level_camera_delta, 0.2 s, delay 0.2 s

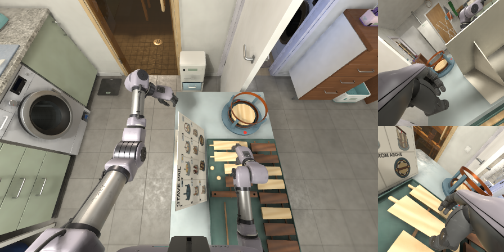R 267 792 123, 0 100 0, 0 0 100, 61, tips 15 9 124, 24 85 125, 5 85 125, -11 40 66, -27 38 59. L -103 667 390, 21 98 2, -98 20 2, 18, tips 15 -30 125, 22 -63 125, 5 -63 125, -11 -40 66, -27 -38 59. Base. Head 0 69. Camera 856, 0 93 36, 100 0 0

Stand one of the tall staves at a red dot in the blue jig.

R500525500500501500493t500504500i500497500m500497500r500501499l500500500 L500500500500500500501t500500500i500500500m500501500r500500500l500500500 B500500500
